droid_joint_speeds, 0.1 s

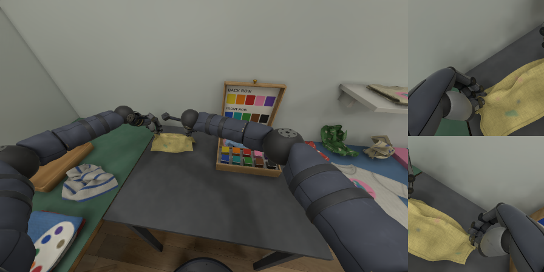R joints 84 -6 -95 57 -129 62 -100, 664 137 891, 5 16 -99, 100 -3 5, 0, tips 17 47 121, 24 58 126, 6 55 124, -10 43 55, -22 42 50. L joints 78 52 -86 76 78 -43 24, 678 310 879, 2 -16 -99, -99 11 -4, 0, tips 21 -46 122, 29 -56 126, 7 -49 122, -10 -43 56, -22 -42 51. Torso joints 651. Base. Head 5 42. Camera 134 8 1370, 74 7 -67, 9 -100 0

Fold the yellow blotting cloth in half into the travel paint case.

[0.03, 0.03, 0.01, 0.05, 0.02, 0.03, 0.00, 1.00, 0.000, 0.000, 0.000, 0.000, 0.000, 0.000, 0.000, 0.000, 0.000, 0.000, 0.000, 0.000, 0.000, 0.000, 0.000, 0.06, 0.04, 0.04, 0.06, 0.01, -0.10, 0.02, 1.00, 0.000, 0.000, 0.000, 0.000, 0.000, 0.000, 0.000, 0.000, 0.000, 0.000, 0.000, 0.000, 0.000, 0.000, 0.000, 0.000, 0.000, 0.000, 0.00, 0.00, 0.00]
